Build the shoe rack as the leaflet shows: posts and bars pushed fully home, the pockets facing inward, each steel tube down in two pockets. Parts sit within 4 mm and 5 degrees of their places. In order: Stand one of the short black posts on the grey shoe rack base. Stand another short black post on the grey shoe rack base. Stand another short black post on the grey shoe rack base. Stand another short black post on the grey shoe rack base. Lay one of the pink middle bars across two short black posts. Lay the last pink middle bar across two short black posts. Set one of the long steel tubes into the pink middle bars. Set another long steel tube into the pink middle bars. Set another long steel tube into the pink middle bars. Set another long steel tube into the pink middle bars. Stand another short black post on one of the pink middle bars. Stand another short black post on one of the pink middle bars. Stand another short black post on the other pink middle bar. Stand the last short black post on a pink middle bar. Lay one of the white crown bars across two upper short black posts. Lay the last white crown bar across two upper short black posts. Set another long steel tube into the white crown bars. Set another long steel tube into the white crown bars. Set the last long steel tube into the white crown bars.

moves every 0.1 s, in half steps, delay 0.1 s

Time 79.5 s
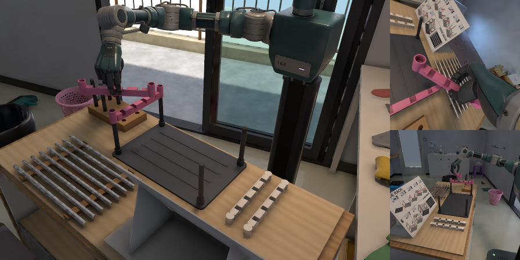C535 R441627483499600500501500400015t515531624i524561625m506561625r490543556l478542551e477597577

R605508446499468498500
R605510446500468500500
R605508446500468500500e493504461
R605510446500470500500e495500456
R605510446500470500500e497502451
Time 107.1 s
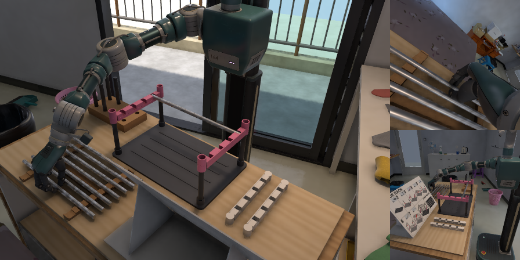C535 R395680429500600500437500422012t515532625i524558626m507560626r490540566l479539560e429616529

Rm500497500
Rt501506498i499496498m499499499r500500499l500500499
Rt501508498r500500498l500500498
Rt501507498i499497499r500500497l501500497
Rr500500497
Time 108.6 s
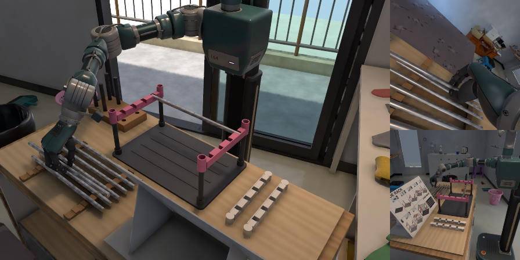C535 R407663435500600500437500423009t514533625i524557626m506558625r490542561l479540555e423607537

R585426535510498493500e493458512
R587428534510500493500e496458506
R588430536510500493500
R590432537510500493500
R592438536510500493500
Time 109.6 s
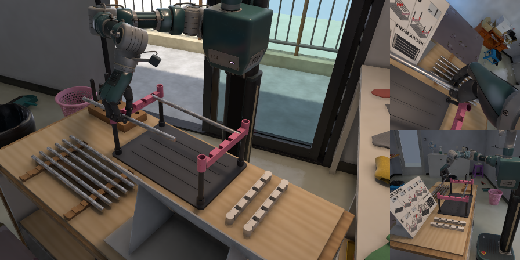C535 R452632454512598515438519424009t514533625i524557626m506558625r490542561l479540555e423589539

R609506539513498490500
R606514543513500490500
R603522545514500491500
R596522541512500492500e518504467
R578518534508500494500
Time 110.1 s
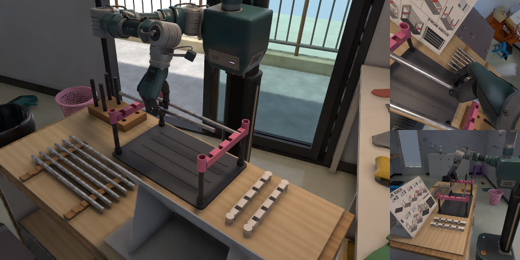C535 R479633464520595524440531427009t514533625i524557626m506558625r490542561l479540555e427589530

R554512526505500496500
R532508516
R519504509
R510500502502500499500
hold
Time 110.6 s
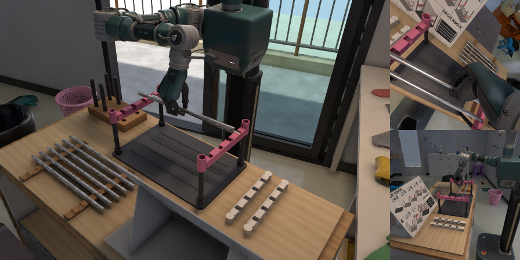C535 R491637470523593528441536428009t514533625i524557626m506558625r490542561l479540555e430590525

hold
R503500501
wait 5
R500500500
hold
R503500501
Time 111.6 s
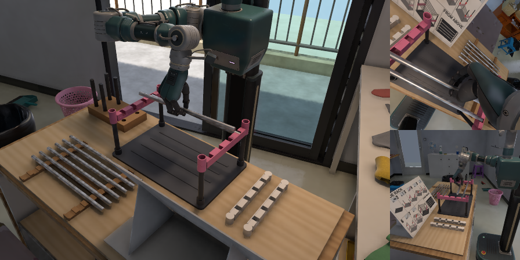C535 R492637470523593529441537428009t514533625i524557626m506558625r490542561l479540555e430590525

hold
hold
R500504500500504500500
R498510501501506502500
R496514500501508502500
R498512501501508502500
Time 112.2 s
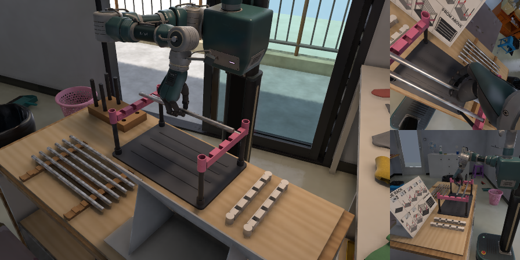C535 R491638470524593528439537429009t514533625i524557626m506558625r490542561l479540555e430590525

R498514501
R501514502
R503514501
R504510500
R507506497501500502500
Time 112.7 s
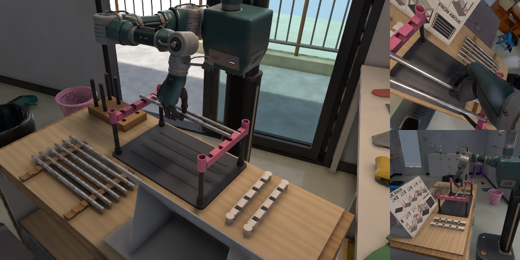C535 R490642470524593528437537432009t514533625i524557626m506558625r490542561l479540555e430592525

R509504496
R507504497499500498500
R504508500496500497500
R503510501496500497500
R503510501496500497500
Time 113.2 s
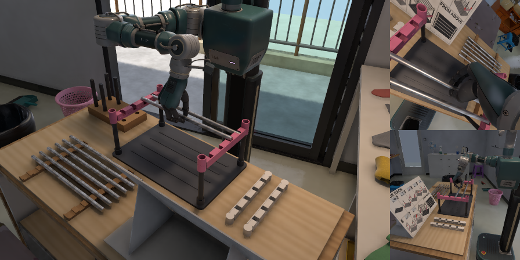C535 R491643469525593527437537432009t514533625i524557626m506558625r490542561l479540555e430593525

R501510502
R501510502498500496500
R501506502
hold
hold
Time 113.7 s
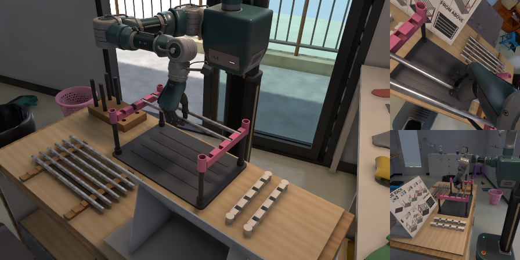C535 R491646469527593526438537431009t514533625i524557626m506558625r490542561l479540555e429596527

hold
Rt501503499i500498499m500499499
Rt501500500i500499500m500499500
Rt500499500i500501500m500501500
Rt500498500i500502500m500502500
Rt500498500i500503500m500503500
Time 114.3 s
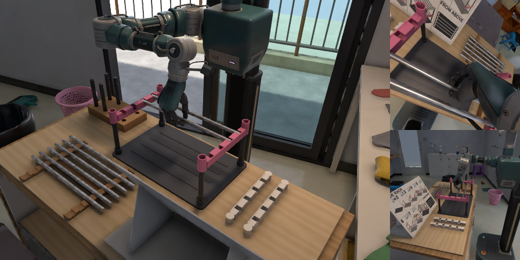C535 R491646469527593526438537431012t514532625i524558626m506559625r490542561l479540555e429596527

Rt500497500i500503500m500503500
Ri500506500m500504500r500500502l500500502
Rt501499500l500499502
Ri500502500l500499503
Ri500500499r500500502
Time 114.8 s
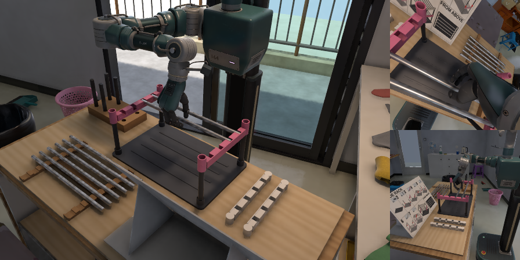C535 R491646469527593526438537431020t515529625i524565626m506564625r490541563l479539557e429596527

R502496499t500501500l500500502
R498486496r499500502
R496474495r500499501l500500501
R493466494r500499501
R477464489r500499501
R448468478
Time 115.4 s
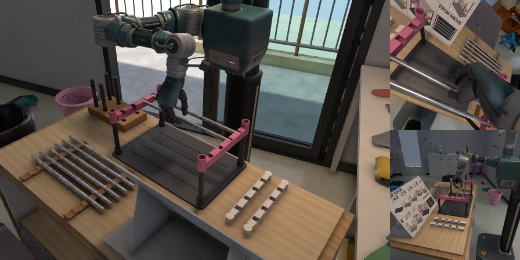C535 R490642469527593526438537431019t515530625i524564625m506564625r490541565l478539559e428594527

R422478470497500504500e482486533
R408494464494498507500
R405510463493498508500
R407528462493498508500
R411540465493498508500
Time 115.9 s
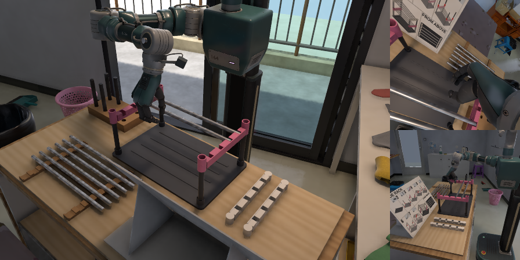C535 R470638461524594523438533429019t515530625i524564625m506564625r490540566l478539559e424592534

R413550466493498508500
R416556467491498509500e491526518
R417558468491498509500
R419558467491498509500
R416556467493498508500
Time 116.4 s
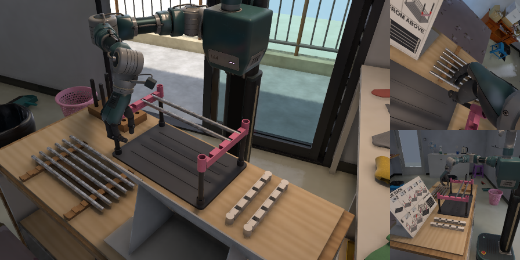C535 R447650452517597518437525426019t515530625i524564625m506564625r490540566l478539559e422598539

R412550464493498508500
R410544463493498508500
R410540463492500506500e506518493
R408536464492500506500
R410534463493498508500
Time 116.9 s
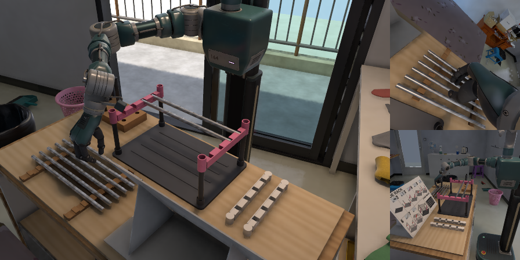C535 R423663443511598513437518424019t515530625i524564625m506564625r490540566l478539559e422605539

R414534463493498508500
R426530469
R446524479495500504500
R469516486
R485508492496500502500
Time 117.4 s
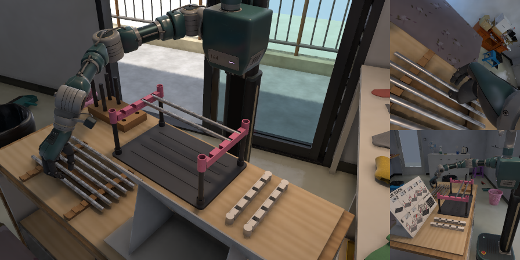C535 R402671436507599510438512423019t515530625i524564625m506564625r490540566l478539559e426610532

R496504495
hold
hold
hold
R503498501
hold
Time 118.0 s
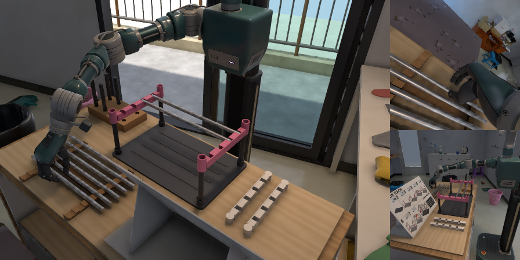C535 R399673434507599508438511423019t515530625i524564625m506564625r490540566l478539559e427611531

R503496501
R503496501
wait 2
R504508503
R507518506501500502500
R507524506
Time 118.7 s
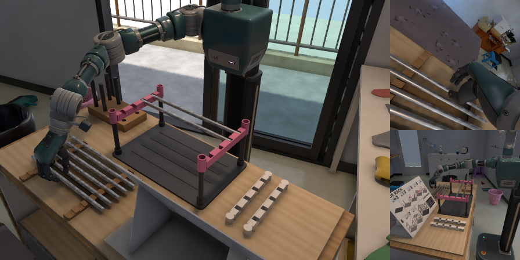C535 R399673434507599508437510423019t515530625i524564625m506564625r490540566l478539559e427612531

R506522504
R505520502
R505518502
R504514503
R504508503
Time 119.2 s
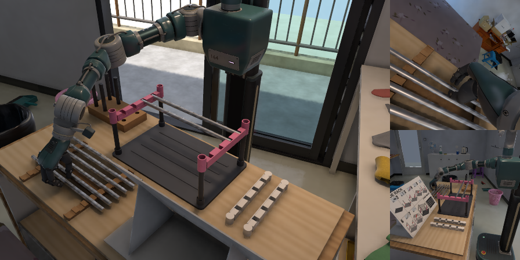C535 R400679435506599509437510423019t515530625i524564625m506564625r490540566l478539559e427614531

R503504501
R503500501
hold
hold
R503498501t500504500i500498500m500497500e501496493
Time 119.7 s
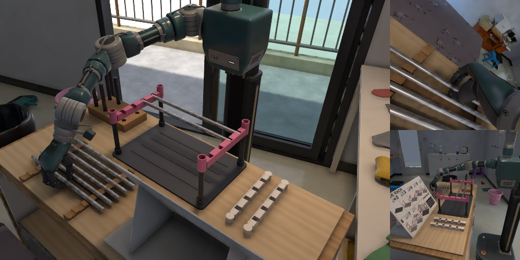C535 R400680435506599509437510423019t515530625i524564625m506564625r490540566l478539559e427615531

R503500501t500506500i500496500m500495500e502498495
Rt500506500i500496500m500495500e502498495
Rt500506499i500495500m500495500
Rt500501499i500495500m500499499
Rt500504499i499499500m500498499
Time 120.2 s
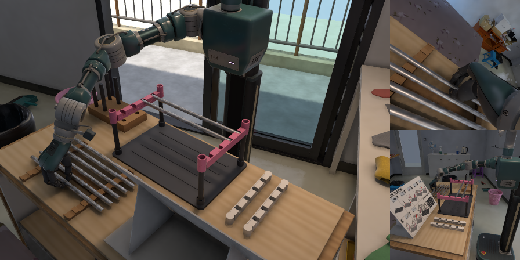C535 R400681435506599509437510423010t515535625i524560625m506560626r490540566l478539559e427614531

Rt501507498i499499499m500497499r500500498l501500499
Ri499500499r500500497l501500497
Ri500499499r500500497
Ri500498499r500501497
Rl500501498
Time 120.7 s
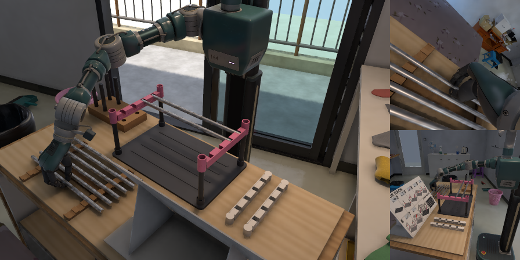C535 R400681435506599509437510423009t515536625i524560625m506560626r490540563l479539557e427614531

R503496501
R503480501
R505460502
R522442510
R542434518
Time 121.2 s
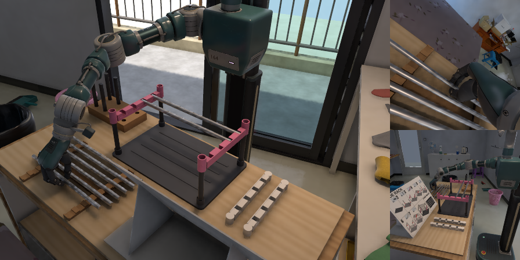C535 R400677435506599509437510423009t515536625i524560625m506560626r490541561l479540555e427613532

R558424524502500499500
R570420527503500496500
R576420526505500496500e488456521
R579422527506500495500
R581422526508500494500
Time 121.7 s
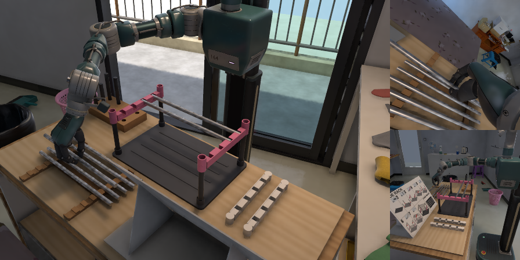C535 R414659441507599509437512423009t515536625i524560625m506559626r490541561l479540555e422604539

R584426525508500494500
R588428523506500495500
R591432524506498495500t500505499m500497498r500500499
R595438524508498494500e508466485
R600446524510500493500e514464478
